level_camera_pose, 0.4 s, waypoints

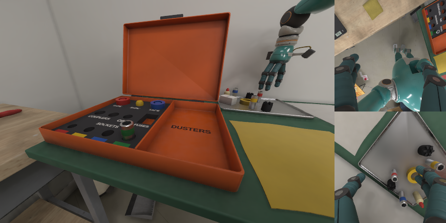R 452 83 490, 1 100 -1, -87 0 -49, 108, tips 0 -63 145, 12 61 147, -12 62 146. L -295 -282 -119, 0 100 0, 73 0 68, 126, tips 0 75 145, 12 -74 147, -12 -74 147. Base. Head -43 23. Camera 1071, 0 39 92, 100 0 0
R613521373501600499413500451108t500500500i500500500m500500500 L426430220500600500573500568126t500500500i500500500m500500500 B500500500 E500500

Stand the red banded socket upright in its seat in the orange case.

R609520377501600500405501468108
